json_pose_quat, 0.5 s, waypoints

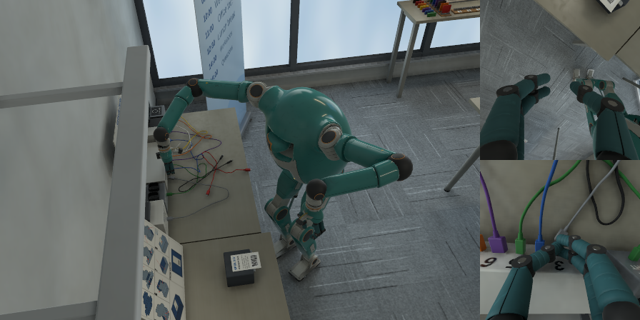R 520 -398 798, 0 5 -100, 37 93 5, 0, tips 0 -4 144, 12 3 145, -12 2 146. L 361 404 986, 1 -5 -100, 1 -100 5, 30, tips 0 24 145, 12 -23 146, -12 -23 146. Base. Camera 1141 1067 2312, -43 -59 -69, -78 62 -5
{"right": {"position": [0.520, -0.398, 0.798], "rotation": [0.003, -0.188, -0.982, -0.026], "gripper": 0.000, "thumb": [0.000, -0.004, 0.144], "index": [0.012, 0.003, 0.145], "middle": [-0.012, 0.002, 0.146]}, "left": {"position": [0.361, 0.404, 0.986], "rotation": [0.025, 1.000, 0.003, 0.003], "gripper": 0.030, "thumb": [0.000, 0.024, 0.145], "index": [0.012, -0.023, 0.146], "middle": [-0.012, -0.023, 0.146]}, "base": [0.000, 0.000, 0.000]}

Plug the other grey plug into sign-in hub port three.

{"right": {"position": [0.506, -0.366, 0.809], "rotation": [-0.008, -0.430, -0.903, 0.005], "gripper": 0.024, "thumb": [0.000, -0.021, 0.145], "index": [0.012, 0.020, 0.147], "middle": [-0.012, 0.020, 0.147]}, "left": {"middle": [-0.012, -0.024, 0.146]}}
